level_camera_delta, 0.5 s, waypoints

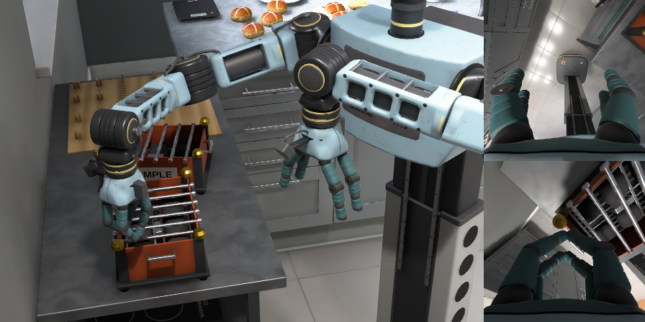R -245 807 1100, -1 100 0, 55 0 84, 0, tips 19 -2 130, 19 10 131, -19 5 130, -19 -6 130. L 104 664 999, 0 100 0, -65 0 76, 112, tips 19 66 131, 19 -66 131, -19 -66 131, -19 66 131. Base. Camera 960, -2 51 86, 100 4 0

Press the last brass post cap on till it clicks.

R536497508500500499501t500507497i500485493m500486493r500514493 L501500500500500500500 B500500500
